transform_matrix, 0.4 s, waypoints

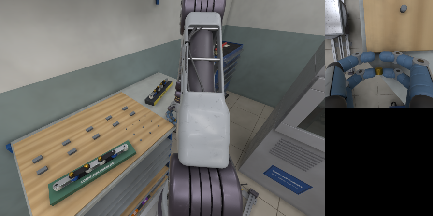R 571 -346 2, 0 27 -96, 100 -2 0, 6, tips 18 -13 129, 18 9 128, -18 14 129, -18 -13 130. Base. Camera 242 127 604, 51 -57 -65, -74 -67 0
matrix: 0.018 1.000 0.001 0.571 0.964 -0.017 0.266 -0.346 0.266 -0.003 -0.964 0.002; gripper: 0.006; thumb: 0.018 -0.013 0.129; index: 0.018 0.009 0.128; middle: -0.018 0.014 0.129; ring: -0.018 -0.013 0.130
base: 0.000 0.000 0.000

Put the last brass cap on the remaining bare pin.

matrix: 0.018 1.000 0.001 0.572 0.963 -0.018 0.267 -0.346 0.267 -0.004 -0.964 0.005; gripper: 0.000; thumb: 0.018 -0.010 0.128; index: 0.018 0.005 0.126; middle: -0.018 0.007 0.127; ring: -0.018 -0.005 0.126
